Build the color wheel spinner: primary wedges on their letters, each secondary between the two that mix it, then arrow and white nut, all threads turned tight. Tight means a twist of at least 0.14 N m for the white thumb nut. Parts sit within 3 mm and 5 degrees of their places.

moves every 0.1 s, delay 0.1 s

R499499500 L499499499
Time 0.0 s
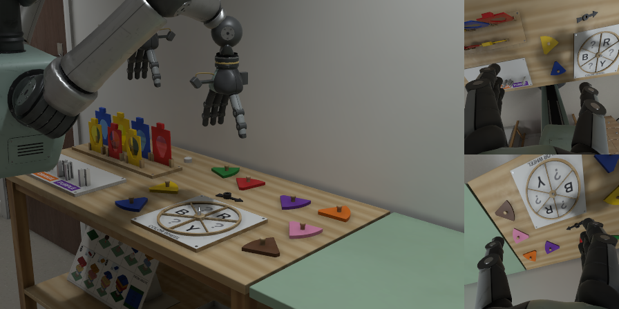C517 R497597631500600500451500587126t500425645i523574647m500574647r477574647e467513563 L439579702501600501550500413126t500576645i523426647m500426647r477426647e363501719

Ri500503499r500503499
Ri500511495r500511495
Ri500517491r500517491
Ri500519489r500519489
Ri500514491r500514491
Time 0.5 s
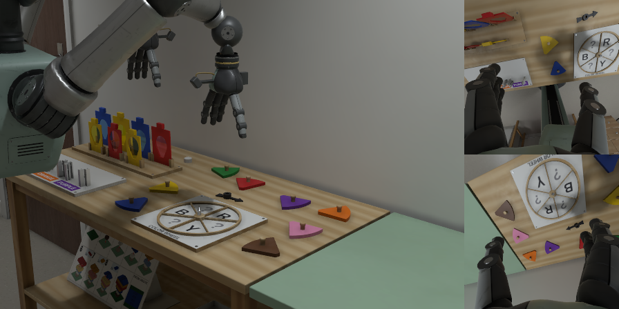C517 R497597632500600500451500587126t500425645i523585641m500574647r477585641e467513563 L439579702500600501550500413126t500576645i523426647m500426647r477426647e363501719

Ri500512491r500512491 L499500500
Ri500509493r500509493
hold
Ri500504497r500504497
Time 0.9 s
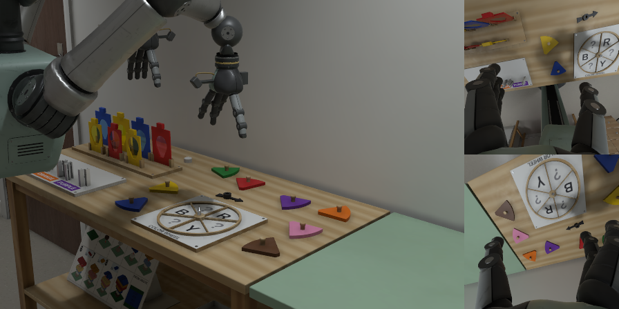C517 R497597632500600500450500587126t500424645i523600631m500574647r477600631e467513563 L439579702500600501550500413126t500576645i523426647m500426647r477426647e363501719

Li500498499r500498499
Li500490495r500490495
Li500486493r500486493
Li500480489r500480489
Li500484491r500484491
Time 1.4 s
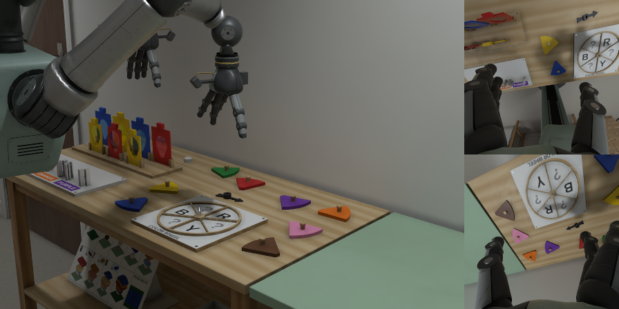C517 R497597632500600500450500587126t500424645i523603629m500574647r477603629e467513563 L439579702500600501550500413126t500576645i523419643m500426647r477419643e363501719

Li500487491r500487491
Li500491492r500491492
hold
R499499499
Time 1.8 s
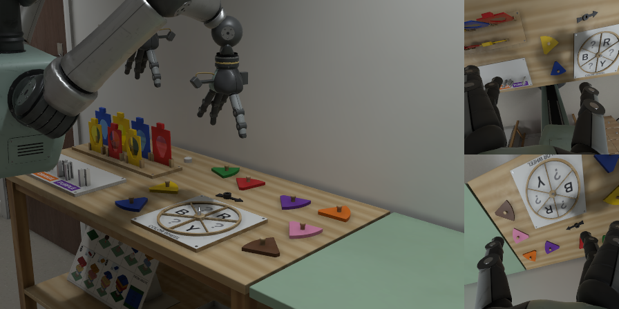C517 R497597632500600500451500587126t500424645i523603629m500574647r477603629e467513563 L439579702500600501550500413126t500576645i523401633m500426647r477401633e363501719

R504499490t500504500m500496500 L498503497500497500500t500496500m500504500
R512499476t500507500m500493500 L497510494500492500500t500493500m500507500
R521500462t500510500m500490500 L497517491500487500500t500490500m500510500
R526500454t500511500m500490500 L497521488500482500500t500489500m500511500
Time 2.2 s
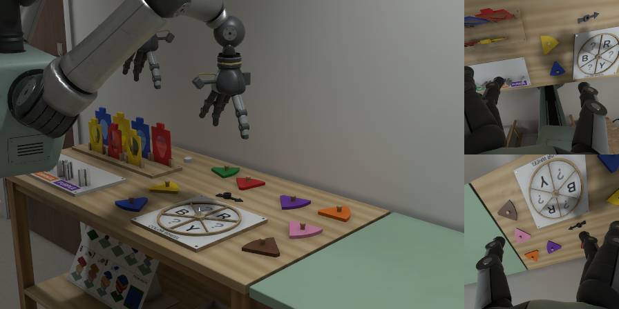C517 R500597627500600500450500587124t500428645i523603629m500570647r477603629e467513560 L438581702500600501555500416124t500572645i523398629m500430647r477398629e364502720

R527499452t500509500m500490500e497503474 L496524487500478500500t500490500m500511500
R527499451t500508499m500489499e496503477 L496525487500475500500t500492500m500511500
R525499454t500506499m500489499e497504480 L495524488500474500500t500494500m500511500
R522499459t500506500m500489500 L495523489500474500500t500495500m500511500
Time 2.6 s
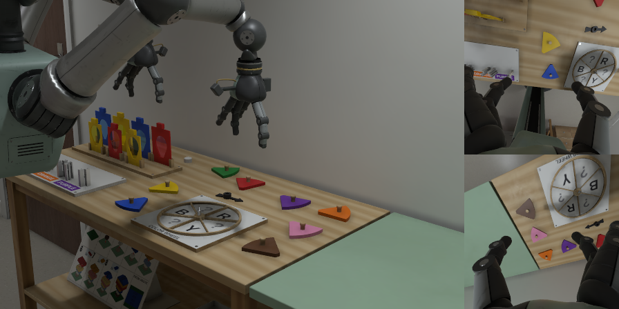C517 R511597606500600501450499587101t500439646i523603629m500557647r477603629e466515547 L437591696500600501578500437100t500561646i523398629m500443647r477398629e367507725

R519499466t500506500m500490500 L496522489500474500500t500494499m500511500
R514499474t500508500m500489500 L496522490500474500500t500493499m500511500
R509499484t500509500m500488500 L496521490500474500500t500492499m500511500e511510504
R502499493t500509500m500488500 L496519490500474500500t500491500m500512500e511509503
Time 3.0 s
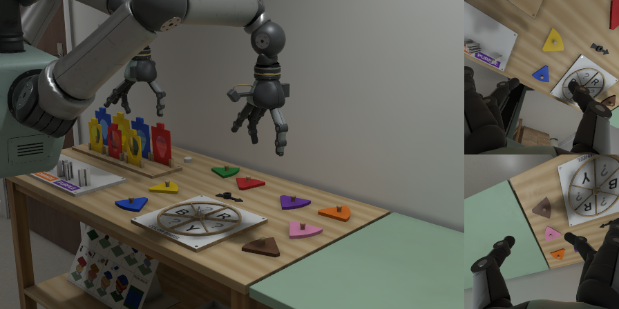C517 R520597591499600501450499587082t500445645i523603629m500545646r477603629e465517540 L436601692500600501596500472081t500554645i523398629m500456647r477398629e372512729

Rt500509500m500488500 L496519491500473500500t500491500m500512500e512510504
R498498501t500509500m500488500 L496519491500474500500t500491500m500512500e513511504
Rt500509500m500488500 L496520491500474500500t500491500m500512500e513511504
Rt500509500m500489500 L496520490500474500500t500491500m500511500e513511503
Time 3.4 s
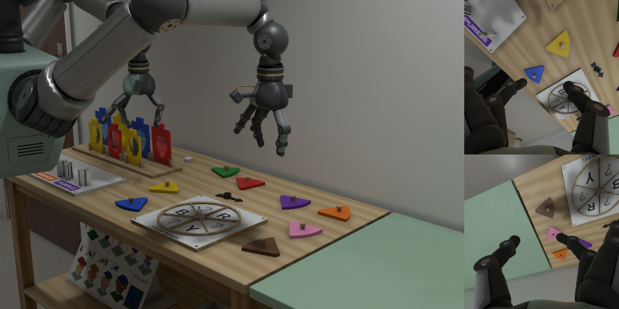C517 R521597589500600500450500587059t500455645i523603629m500531647r477603629e465518540 L435610688500600501599500511058t500545645i523398629m500469647r477398629e377516730

Rt500509500m500495500 L496520490500474500500t500490500m500506500
Rt500510500m500496500 L496519491500474500500t500489500m500505500
Rt500512500 L496519491500473500500t500488500
Rt500513499 L496520491500474500500t500488500
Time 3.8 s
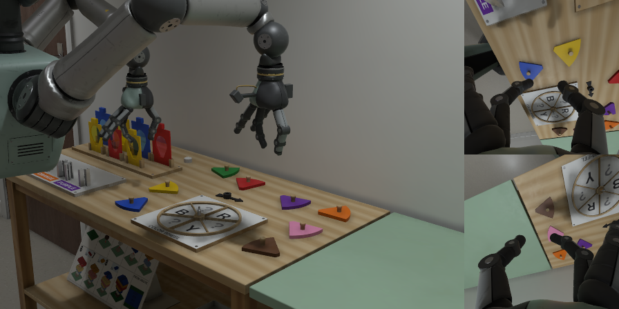C517 R521597589500600500450500587040t500464645i523603629m500522647r477603629e465518540 L434619683500600501588500548039t500535645i523398629m500479647r477398629e382521731

Rt500503499m500495499 L496521490500474500500t500497499m500502499
Rt500510497i500497503m500483494r500497503 L496521490500474500500t500493498i500501501m500511496r500501501e515512499
Rt500503500i500499500m500501500r500499500 L495521489500474499500t500498500i500499500m500499500r500500501e514511498
Rt500504500i500500499m500504501r500500499 L495522489500474499500t500496501m500498501
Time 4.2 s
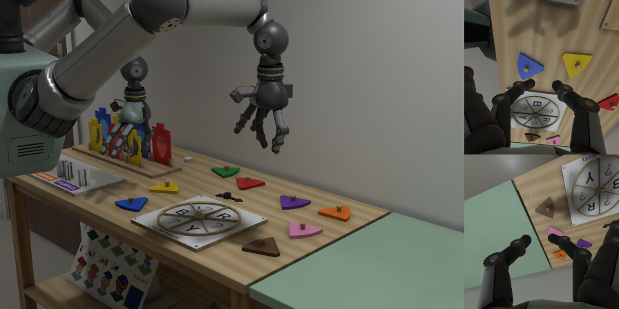C517 R521597590500600500450500587025t500474644i523602629m500516645r477602629e465517540 L433628679499600500562500578026t500527645i523398629m500483646r477398629e389527732

Rt500501500i500501499m500504501r500501499 L495523489500475500500t500497501
Rt500502501m500504502 L496523489500476500500t500497499i500502502m500504498r500501501
Rm500502501 L496521488500478500500t500497500i500501501m500499500
Rm500503501 L495518488500481500500
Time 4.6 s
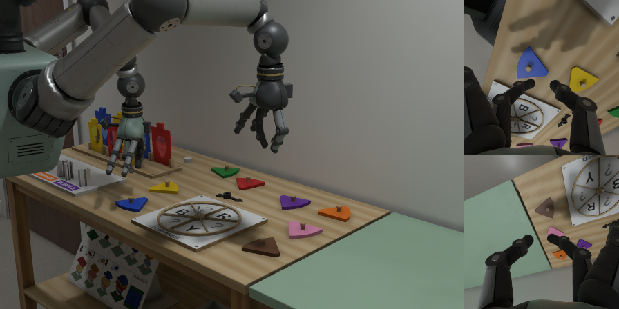C517 R521597589500600500450500587022t500477644i523602629m500517646r477602629e465517540 L431639674500600500529500596023t500523645i523397629m500482646r477397629e396533730

L495515488500486500500
L495512489500490500500r500500499
L496509489500493500500e511505492
L496507490r500499499
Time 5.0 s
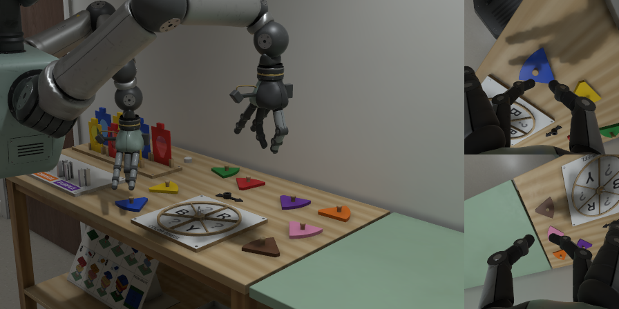C517 R521597589500600500450500587024t500478645i523602629m500520647r477602629e465517540 L430646669500600500506500600022t500521645i523397629m500481646r477398630e402539728

L497504494
hold
hold
hold
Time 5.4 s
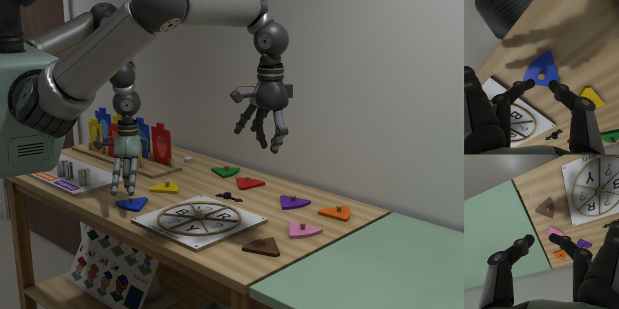C517 R521597589500600500450500587024t500479645i523602630m500520647r477602630e465517540 L429648666500600500503500600022t500521645i523397629m500481646r477397629e405540726

hold
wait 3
R498498501 L498499500
hold
R498498500
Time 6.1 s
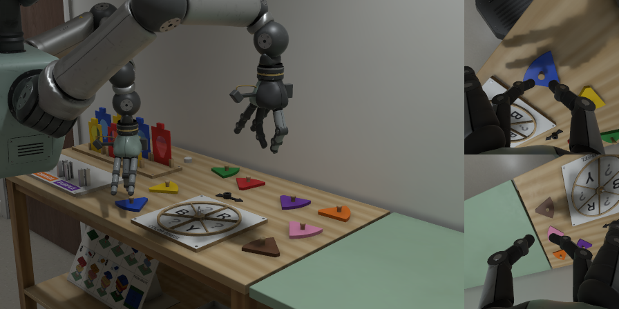C517 R521597590500600500450500587024t500479645i523602630m500520647r477602630e465517540 L429648666500600500504500600022t500521645i523397629m500481646r477397629e405540726

hold
R498499500
L499502500
L501512500
L503521500500500499500
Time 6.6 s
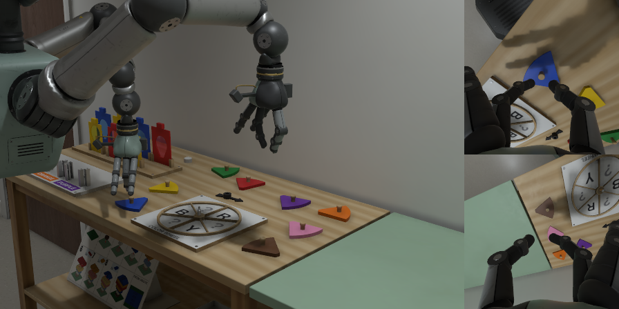C517 R521597589500600500450500587024t500479645i523602630m500520647r477602630e465517540 L429648666500600500504500600022t500521645i523397629m500481646r477397629e405540726

L502522500
L500518500
L498510500
hold
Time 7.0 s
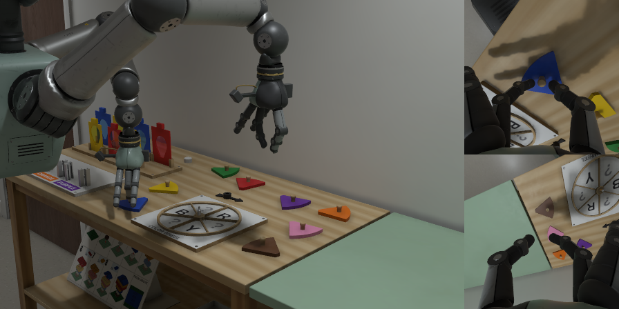C517 R521597590500600500450500587024t500479645i523602630m500520647r477602630e465517540 L430657666500600500503500600022t500521645i523397629m500481646r477397629e408547725

hold
L499499500
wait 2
Lt500499500
Lt500496500m500504500
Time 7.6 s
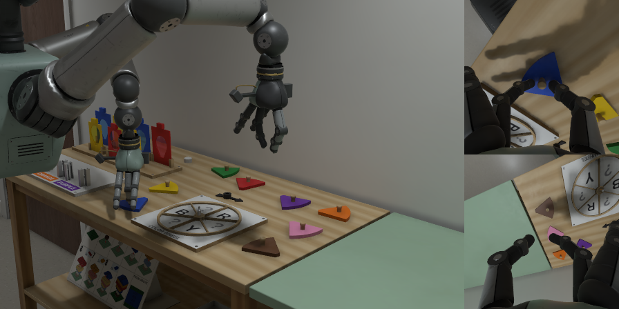C517 R521597589500600500450500587024t500479645i523602630m500520647r477602630e465517540 L430658666500600500504500600022t500521645i523397629m500481646r477397629e409547725

L499499500500501500500t500495500m500505500
Lt500495500
Lt500495500m500505500
Lt500495500m500505500
Lt500499499m500502499
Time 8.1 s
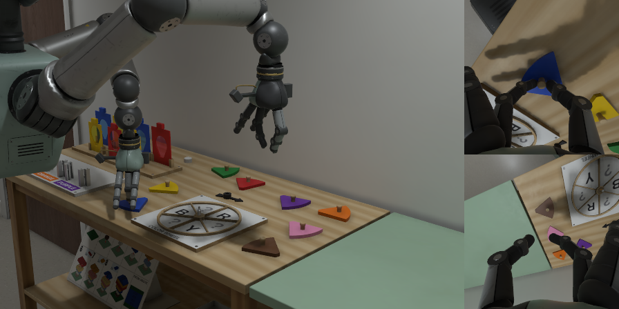C517 R521597589500600500450500587024t500479645i523602630m500520647r477602630e465517540 L430658666500600500504500600012t500516645i523397629m500486647r477397629e409547725

Lt500496498i500502501m500506497r500503503
Li500505504m500507497r500506505
L499497500t500495498i500506505r500506505
L503484499500502500500i500506505r500506505
L509471497500508500500i500506505r500506505e494477496
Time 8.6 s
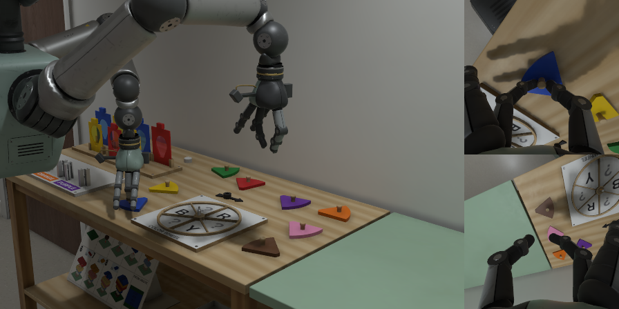C517 R521597590500600500450500587024t500479645i523602630m500520647r477602630e465517540 L430658666500600500504500600011t500515645i523401632m500487646r477402633e409547725

L519466492500526499500i500506505r500506504e498473487
L528471487499545499500r500503502e503475480
L534482484499554500500i500502501
L534493484500555500500i500499499r500503502
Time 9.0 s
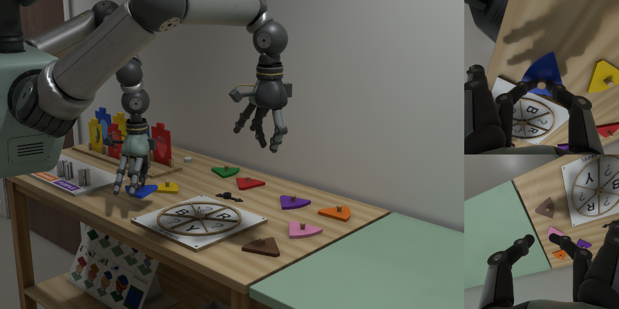C517 R520597589500600500450500587024t500479645i523602630m500520647r477602630e465517540 L438645662501600500541500591011t500515645i523407638m500487646r477408638e408536720

L534499485500556499500
L535501485499556499500e515494468
L535506484499553499500e517498465
L534511484499547499500e518503465
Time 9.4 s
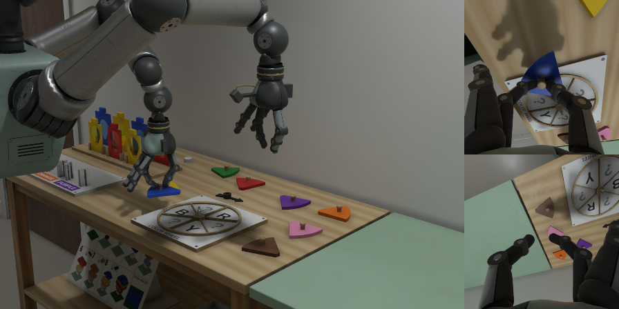C517 R521597590500600500450500587024t500479645i523602630m500520647r477602630e465517540 L453644655500600500595501531011t500515645i523410640m500487646r477411639e414533707

L527515488500529499500
L517515493500512499500
L507509497
L501502500
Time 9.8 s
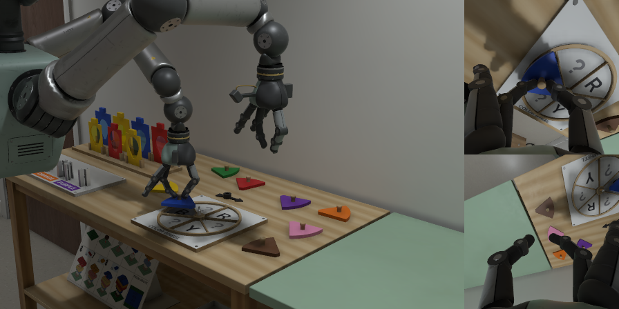C517 R521597589500600500450500587024t500479645i523602630m500520647r477602630e465517540 L465650649499600500599501485011t500515645i523410640m500487646r477411640e421536695

hold
hold
hold
hold
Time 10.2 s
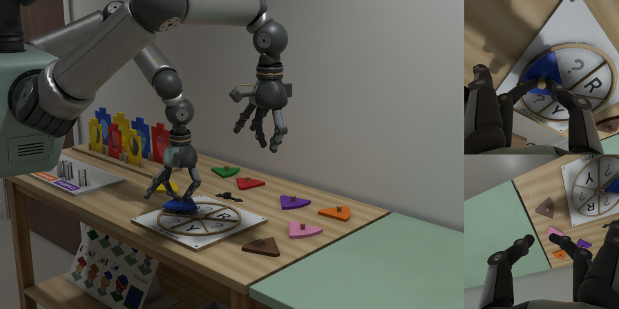C517 R520597590500600500450500587024t500479645i523602630m500520647r477602630e465517540 L466651649500600499599500485011t500515645i523410640m500487646r477411640e421537695

hold
hold
L498500498501500500500
L498501497
L499501497501500500500
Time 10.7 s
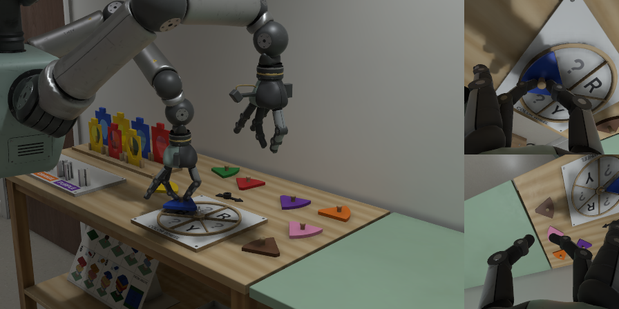C517 R521597590500600500450500587024t500479645i523602630m500520647r477602630e465517540 L466651648500600500599500485011t500515645i523410640m500487646r477411640e421537694

L499502499
L499504500
L499505500
L499505500
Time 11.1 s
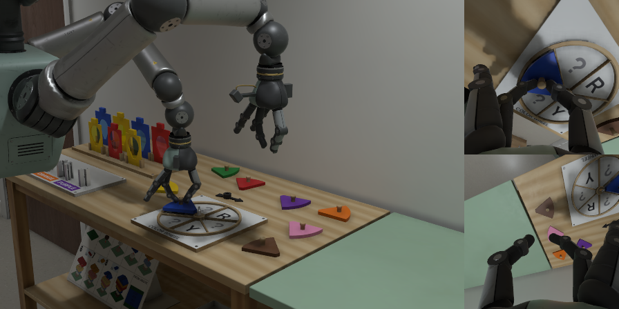C517 R521597589500600500450500587024t500479645i523602630m500520647r477602630e465517540 L466652648500600501599500485011t500515645i523410640m500487646r477411640e422538693

L498505500
L498504500
L499502500
hold
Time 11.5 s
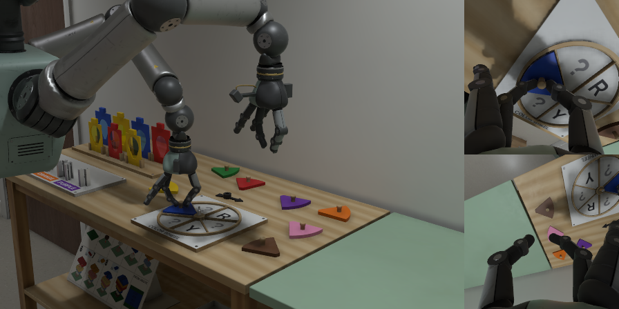C517 R521597589500600500450500587024t500479645i523602630m500520647r477602630e465517540 L466655647500600501599501485011t500515645i523410640m500487646r477411640e423539693

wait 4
Lt500498499i500498499m500504499
L498500500500499500500t500501500i500499500m500501500
Lm500499500
Lt500501500
